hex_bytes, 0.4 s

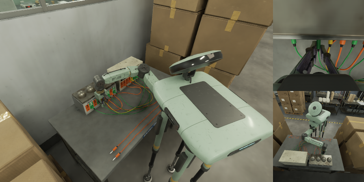R -263 891 830, -4 100 4, 63 0 78, 11. Base. Camera 952, 2 67 75, 100 -3 0

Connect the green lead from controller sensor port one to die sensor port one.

8BD8017FF800800800FFA800800800
